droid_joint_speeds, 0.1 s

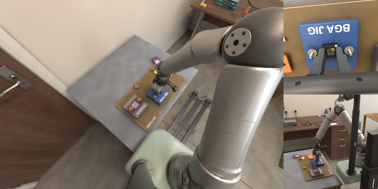R joints -33 34 19 121 -23 29 -20, 320 328 53, 0 0 -100, -100 -1 0, 21. Torso joints 491. Base. Camera -19 189 722, 35 28 -90, 63 -78 0

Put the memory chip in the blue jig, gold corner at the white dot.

[0.05, -0.07, 0.05, 0.01, 0.03, 0.06, -0.04, 0.81, 0.001, 0.000, 0.000, 0.00]
